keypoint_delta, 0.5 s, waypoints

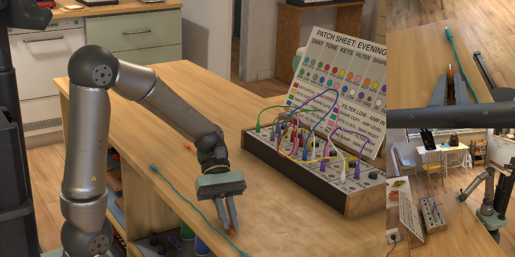R 83 662 1009, 21 64 -74, -96 0 -27, 11. Base. Camera 677, 0 39 92, 100 0 0

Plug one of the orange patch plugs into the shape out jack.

R499489499490500497510500503 B500500500
